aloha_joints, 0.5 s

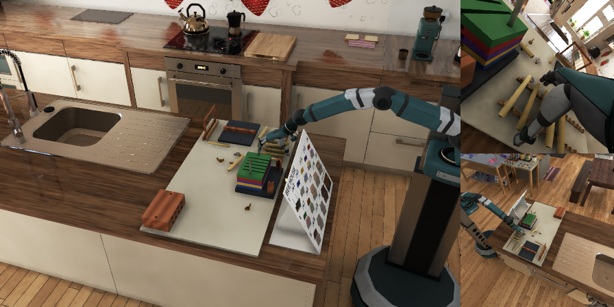R joints 84 65 56 22 -1, 149 -754 39, -2 0 -100, 12 -99 0, 96, tips 15 -23 118, 21 116 118, 4 116 119. Torso joints 718. Base. Camera 1685 -193 1227, -72 -37 -59, -45 90 -2
[1.472, 1.136, 0.983, 0.378, -0.025, 1.00, 0.015, -0.023, 0.118, 0.021, 0.116, 0.118, 0.004, 0.116, 0.119, 0.718, 0.000, 0.000, 0.000]

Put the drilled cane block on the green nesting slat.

[1.472, 1.088, 1.001, 0.407, -0.025, 1.00, 0.015, -0.023, 0.118, 0.021, 0.116, 0.118, 0.004, 0.115, 0.120, 0.718, 0.000, 0.000, 0.000]
